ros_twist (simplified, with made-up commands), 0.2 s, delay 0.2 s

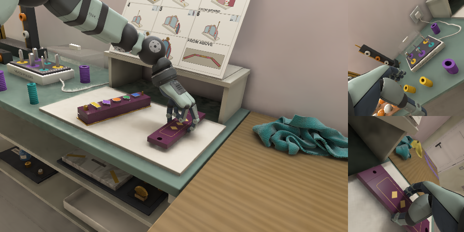R 518 -517 793, 1 2 -100, -19 -98 -2, 50, tips 13 8 105, 20 70 105, 6 70 105, -8 34 51. L 485 241 932, 0 0 -100, -100 0 0, 81, tips 13 10 103, 18 -89 104, 3 -89 105, -11 -90 102. Base. Camera -48 -674 1096, 86 27 -43, 34 -94 9

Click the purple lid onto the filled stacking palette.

right_twist: {linear: {x: 0.014, y: 0.176, z: 0.106}, angular: {x: -0.02, y: 0.01, z: -0.20}}
right_gripper: {position: 0.035}
right_thumb: {thumb_x: 0.000, thumb_y: 0.000, thumb_z: 0.000}
right_index: {index_x: 0.000, index_y: 0.000, index_z: 0.000}
right_middle: {middle_x: 0.000, middle_y: 0.000, middle_z: 0.000}
right_ring: {ring_x: 0.000, ring_y: 0.000, ring_z: 0.000}
left_twist: {linear: {x: 0.000, y: 0.000, z: 0.000}, angular: {x: 0.00, y: 0.00, z: 0.00}}
left_gripper: {position: 0.081}
left_thumb: {thumb_x: 0.000, thumb_y: 0.000, thumb_z: 0.000}
left_index: {index_x: 0.000, index_y: 0.000, index_z: 0.000}
left_middle: {middle_x: 0.000, middle_y: 0.000, middle_z: 0.000}
left_ring: {ring_x: 0.000, ring_y: 0.000, ring_z: 0.000}
cmd_vel: {linear: {x: 0.000, y: 0.000}, angular: {z: 0.00}}
